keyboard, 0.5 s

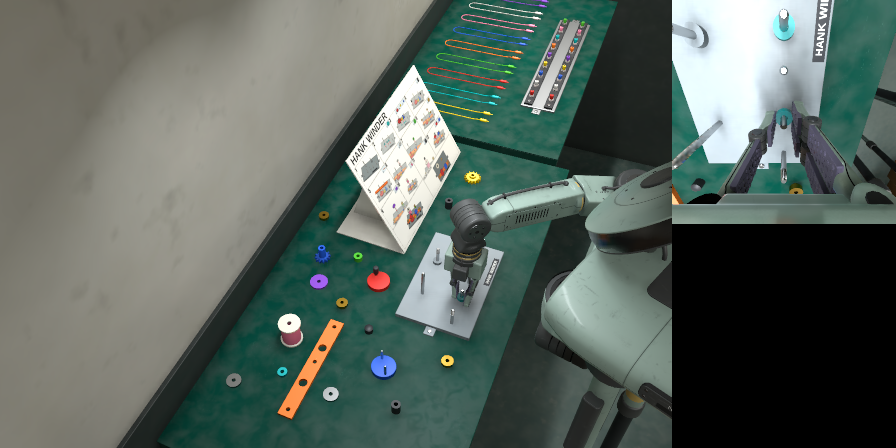R 215 1320 1008, 0 100 0, 90 0 -43, 19. Base. Camera 1361, -4 73 69, 100 6 0

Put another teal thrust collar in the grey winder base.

> f5 x19
